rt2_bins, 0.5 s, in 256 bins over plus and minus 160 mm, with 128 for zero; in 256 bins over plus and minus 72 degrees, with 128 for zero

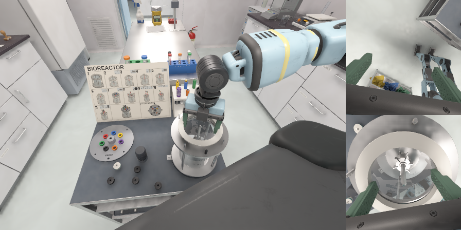R 387 -261 220, -1 0 -100, -68 -73 1, 97. L 308 411 386, 0 0 -100, 0 -100 0, 110. Base. Head -26 47. Camera 150 -35 618, 61 -30 -74, -44 -90 0

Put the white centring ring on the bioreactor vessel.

0 128 128 112 128 128 128 22 128 128 128 128 128 128 0 128 128 128 128 128
